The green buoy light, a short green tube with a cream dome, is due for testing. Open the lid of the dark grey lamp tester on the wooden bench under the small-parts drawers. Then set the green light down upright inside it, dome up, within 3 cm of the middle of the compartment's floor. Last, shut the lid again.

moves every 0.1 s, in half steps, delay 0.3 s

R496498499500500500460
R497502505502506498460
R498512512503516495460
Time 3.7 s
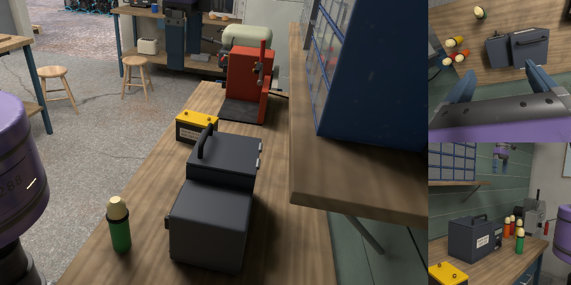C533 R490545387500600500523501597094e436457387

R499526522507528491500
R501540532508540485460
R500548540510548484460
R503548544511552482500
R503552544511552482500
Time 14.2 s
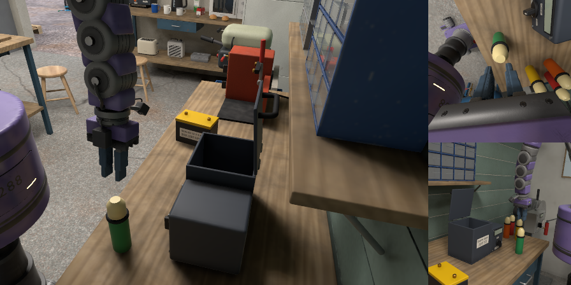C533 R451611378494598483594500466025e441491402

R497532492500502500540
R499542492502502500540
R499542492502500500540
R497542490500500500533
R496546488
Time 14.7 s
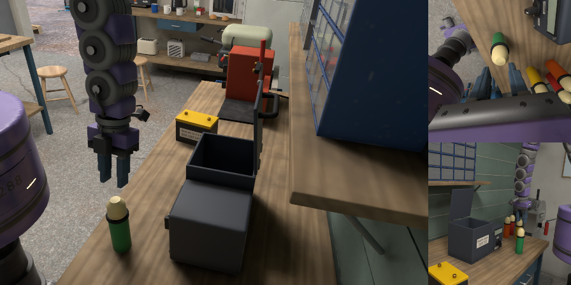C533 R451617377494598484594500465043e445497400

R497550490
R495548491
R495544491
R495534493
R495518495
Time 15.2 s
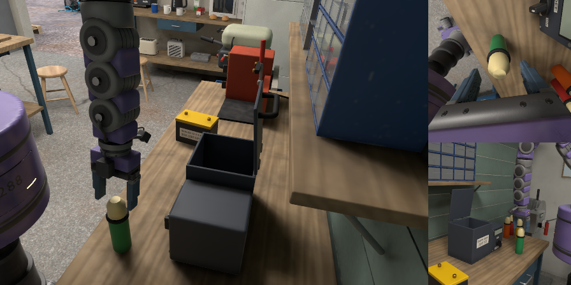C533 R450630375493598484594501465076e454509396

hold
R498498498
hold
R498498498500500500461
hold
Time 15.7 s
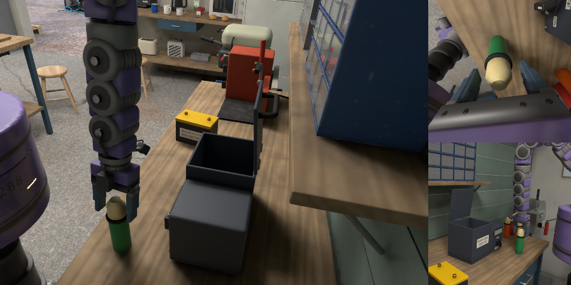C533 R450635374494598484594500465076e456514394

hold
hold
hold
hold
hold
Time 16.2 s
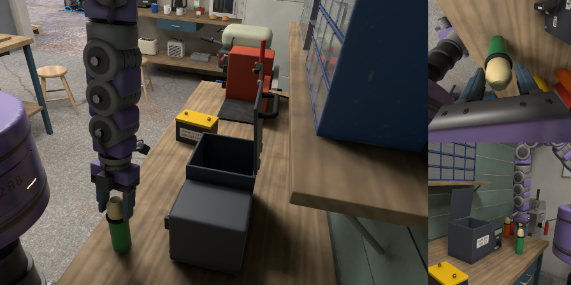C533 R450635374494598484594500465048e456514394

hold
R498494498500500500493
R498476500500500500504
R501454504500498500500
R508428515500492500500
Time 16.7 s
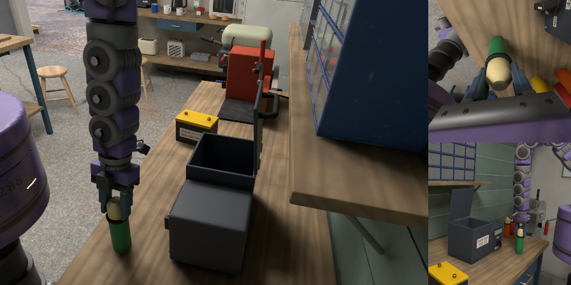C533 R450635374494598484594500465043e456514394

R518406526500488500500
R527394534500482500500
R533394542500478500500
R541396546500474500500
R552398547500470500500
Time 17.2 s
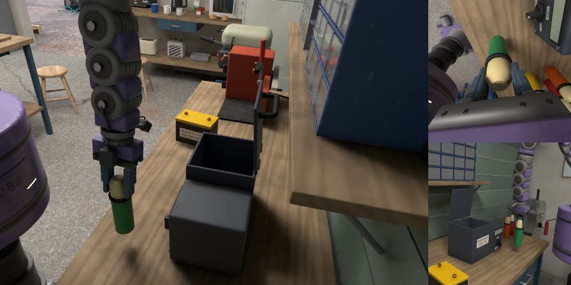C533 R454616379495598483596500473043e445496403

R558406546500466500500
R568412548502460498500
R574420549502456500500
R583426550500454500500
R590438549500456498500
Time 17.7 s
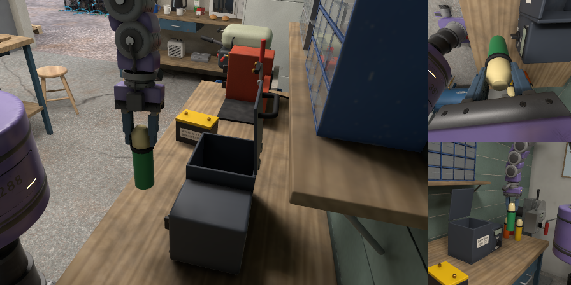C533 R468591392500598483600501502043e434480413

R595452550502460498500
R600466547502466498500
R606478547500470498500
R599494541500476498500
R590502535502482498500
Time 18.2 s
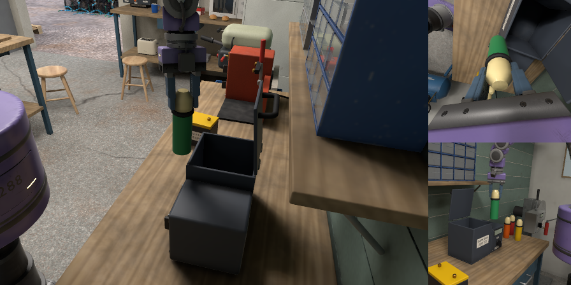C533 R493576407506599484592501539043e442477415

R568502524502488498500
R543500516502492498500
R519498507502496498500
R504496501
hold
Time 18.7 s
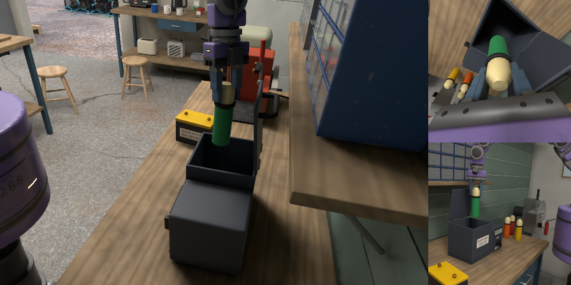C533 R515577416508599485585501553043e457486414

hold
hold
hold
hold
R496494499
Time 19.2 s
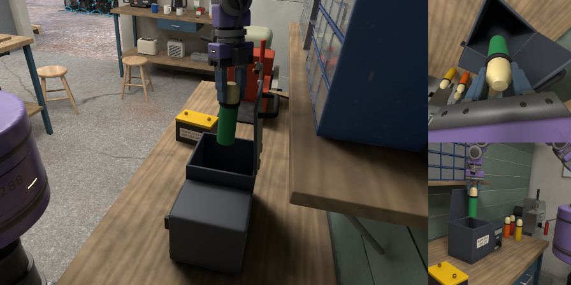C533 R516577416509599485585500553043e458487413

hold
hold
hold
R496520499
R496548501
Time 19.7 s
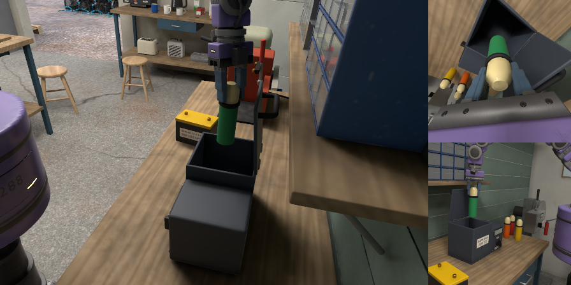C533 R516577416509599485585500553043e458487413

R496578503
R496598503
R498610500
R497612496
R499614496
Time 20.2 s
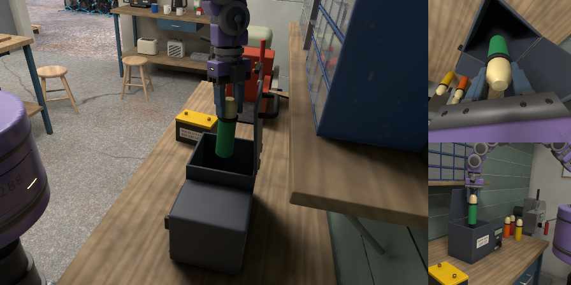C533 R516593417509599486585500553043e462496415

R501608496
R499598496
R499578496
R495552497
R497530496
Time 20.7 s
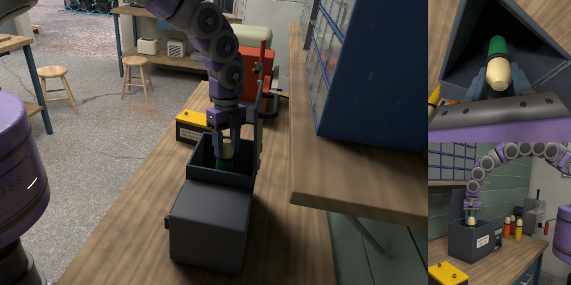C533 R517623417509599486585500553043e470518414

R495520497
R496514499
R498506498
hold
hold
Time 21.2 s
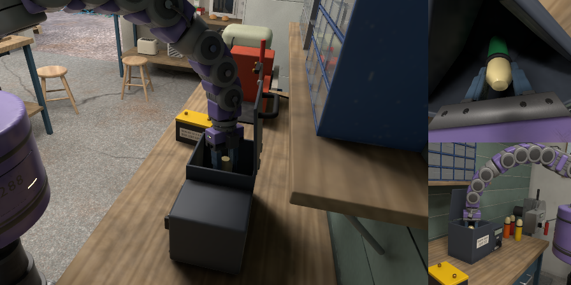C533 R517634417509599486585500553043e472526413

R499496496500500500513
R501492494
R497490496
R494486503
R493470505
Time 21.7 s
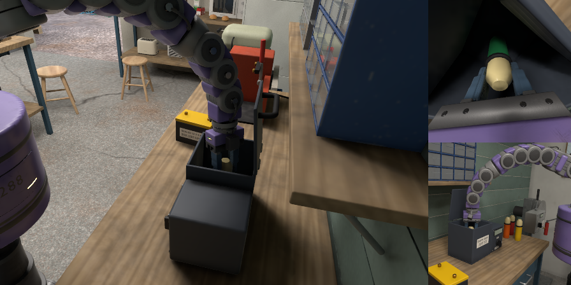C533 R517634416509599486585500553053e472526413

R494448503
R490422498500504498500
R483402495501508496500
R472388486505516493500
R466382479509526491500
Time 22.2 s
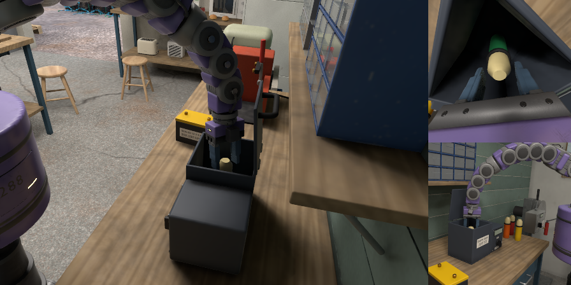C533 R516623417509599486585499552056e469517415

R471378480510532488500
R484376486510534488500
R504372497510534488500
R523374505510536488500
R545384505510540486500
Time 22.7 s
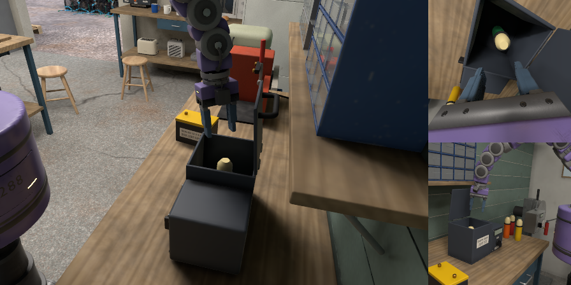C533 R510593413517598491594487531056e455490415

R565394502512542484500
R582420494512540484500
R591444486510536484500
R579466486508528487500
R555482490507520491500
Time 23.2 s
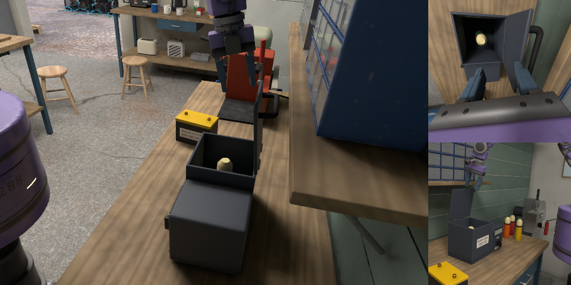C533 R524565414526596493596473495056e453479410

R525488494
hold
hold
hold
R502508498502500498469
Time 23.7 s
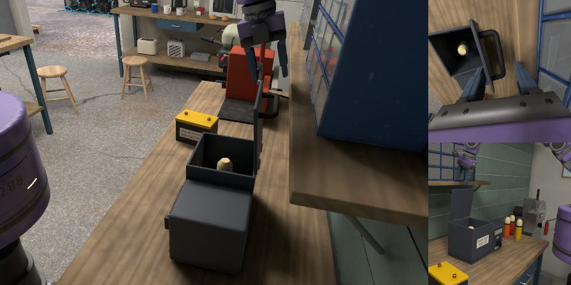C533 R537560412531595493593468479056e461483405

R506520497
R507528495
R507528495
R509530495
R511534494
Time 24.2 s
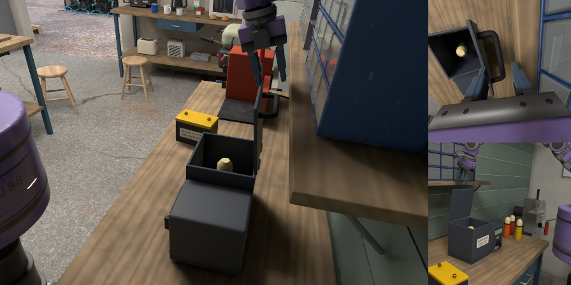C533 R538565412532595493592468479036e462486404

R513542494
R514548496
R511544494
R509534495
R503516495
